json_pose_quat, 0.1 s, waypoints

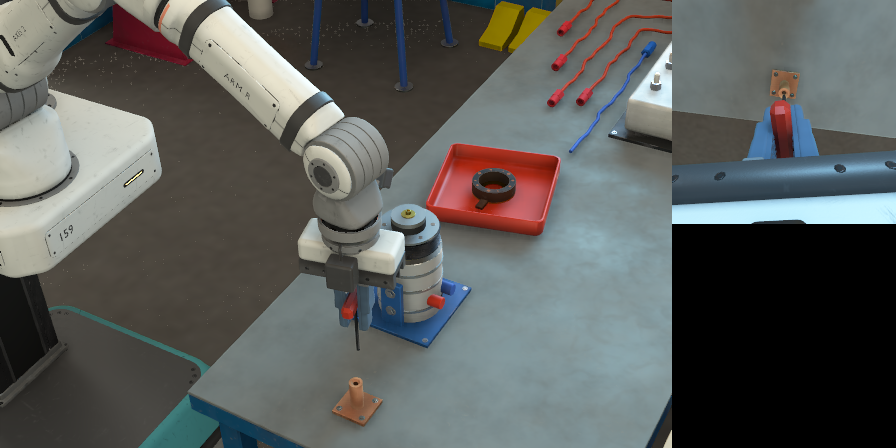R 704 -91 147, -1 0 -100, 98 21 -1, 13. Camera 1184 -835 971, -44 66 -61, 86 51 -6
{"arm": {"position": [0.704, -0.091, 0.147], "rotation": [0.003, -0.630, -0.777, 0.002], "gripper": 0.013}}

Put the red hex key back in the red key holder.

{"arm": {"position": [0.706, -0.103, 0.109], "rotation": [0.003, -0.707, -0.707, 0.002], "gripper": 0.000}}
